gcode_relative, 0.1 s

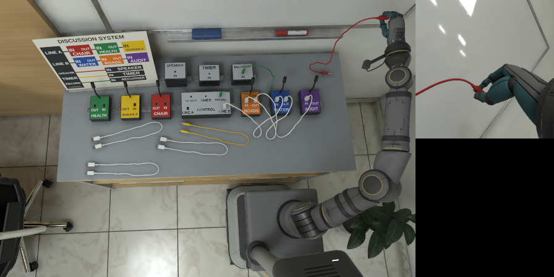R 670 -219 481, 82 -10 -56, 56 0 83, 3, tips 15 27 105, 16 48 106, 5 38 53. Base. Camera 113 365 1280, 23 -2 -97, -4 -100 2

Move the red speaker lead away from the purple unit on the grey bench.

G91 G1 X-0.9 Y0.0 Z3.0 A-0.1 B-0.3 C0.0 S0.0
